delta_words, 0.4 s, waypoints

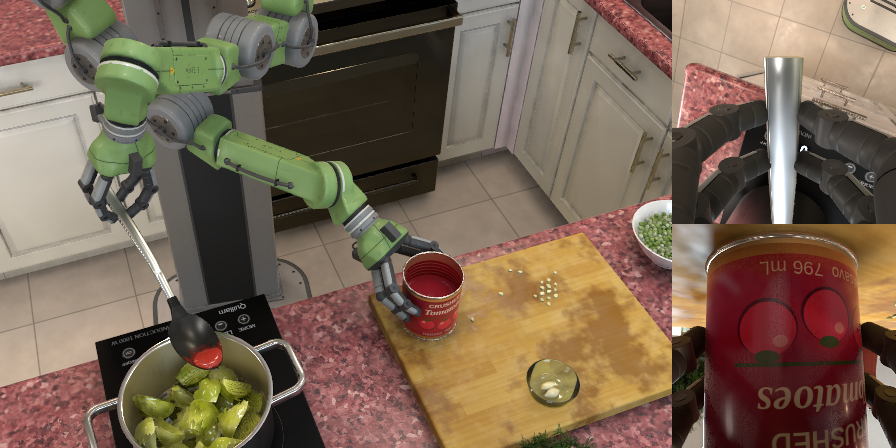R 149 1060 859, 68 50 -53, 62 0 79, 90, tips 18 -53 147, 18 53 147, -18 54 147, -18 -54 147. L -343 863 874, -26 97 -2, 78 22 59, 14, tips 19 14 146, 18 -16 146, -18 -15 146, -18 14 146. Camera 1152, 0 72 69, 100 1 0

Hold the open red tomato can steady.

R right 0 tipaway 0 close 15t500512500i500482500m500483500r500519500 L right 27 up 57 near 13 tipnear 1 ccw 4 tipleft 26 close 14t500469482i500543472m500543470r500459471
